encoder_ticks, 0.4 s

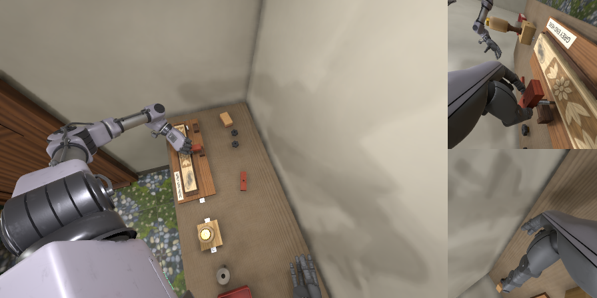R joints -33 2 139 30 -60 110, 356 -171 1001, 60 80 -8, 33 -34 -88, 96, tips 15 -12 123, 26 105 124, 5 106 125, -16 106 122, -40 102 103. L joints -18 60 80 126 -71 -152, 328 462 879, 57 -30 -77, 29 94 -15, 14, tips 15 -26 124, 22 -65 125, 5 -45 62, -12 -43 56, -28 -40 50. Torso joints 558. Base. Head 50 63. Camera 201 48 1651, 29 35 -89, 77 -64 0
1675,2072,3629,2390,1363,3300,96,15,-12,123,26,105,124,5,106,125,-16,106,122,-40,102,103,1843,2727,2958,3483,1244,315,14,15,-26,124,22,-65,125,5,-45,62,-12,-43,56,-28,-40,50,558,0,0,2048,2616,2765

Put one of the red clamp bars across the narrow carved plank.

1675,2072,3629,2390,1362,3300,96,15,-12,123,26,105,124,5,106,125,-16,106,122,-40,102,103,1853,2710,2948,3461,1243,308,0,17,-41,120,21,-50,120,5,-45,63,-12,-43,56,-28,-40,51,558,0,0,2048,2616,2765
